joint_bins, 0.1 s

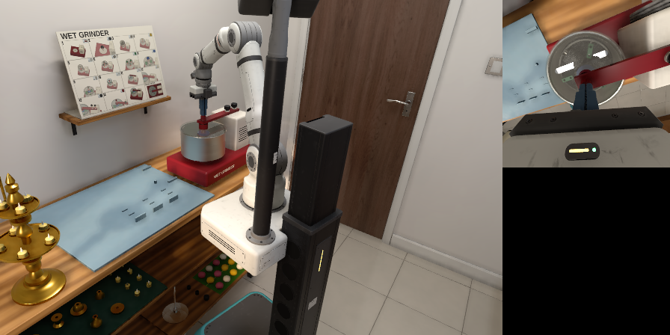R joints 15 23 95 0 62 -11, 578 -134 1077, 0 0 -100, -7 -100 0, 1. Torso joints 521. Base. Camera -656 809 1611, 62 -64 -46, -69 -72 6

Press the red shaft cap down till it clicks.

128 128 128 128 128 128 74 128 128 128 128
